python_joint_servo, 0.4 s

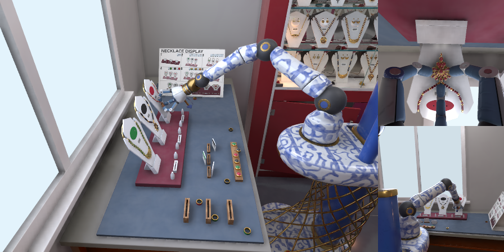R joints 47 61 38 76 14 1 -115, 778 -239 981, 82 0 -57, 28 88 40, 36, tips 0 -27 132, 23 12 132, -21 12 132. Torso joints 585. Base. Camera 563 904 1602, 5 -83 -55, -100 -6 -1
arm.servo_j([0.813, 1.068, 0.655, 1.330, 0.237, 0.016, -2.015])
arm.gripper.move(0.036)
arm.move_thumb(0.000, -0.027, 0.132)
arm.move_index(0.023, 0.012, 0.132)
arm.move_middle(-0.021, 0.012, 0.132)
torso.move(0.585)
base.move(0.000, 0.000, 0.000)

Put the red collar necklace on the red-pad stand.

arm.servo_j([0.853, 1.111, 0.725, 1.335, 0.205, -0.027, -2.046])
arm.gripper.move(0.021)
arm.move_thumb(0.000, -0.019, 0.128)
arm.move_index(0.013, 0.005, 0.125)
arm.move_middle(-0.015, 0.008, 0.129)
